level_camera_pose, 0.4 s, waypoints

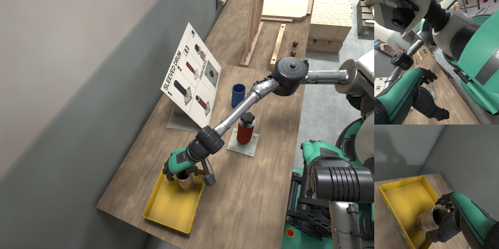R -108 680 246, 0 100 0, -100 0 -10, 71, tips 14 3 125, 21 90 126, 4 89 126, -12 87 122, -28 92 108. L 243 520 178, -1 100 0, -49 0 -87, 85, tips 15 3 124, 21 -97 125, 4 -97 125, -13 -97 122, -28 -98 106. Base. Camera 775, -12 82 56, 99 14 0
R473670312500600500400500490071t500500500i500500500m500500500r500500500l500500500 L561630294499600500451500413085t500500500i500500500m500500500r500500500l500500500 B500500500

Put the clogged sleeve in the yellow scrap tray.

R473663312500600500400500491073t500499500i500501500m500501500r500504500 L561630294499600500451500413086t501500500m499500500
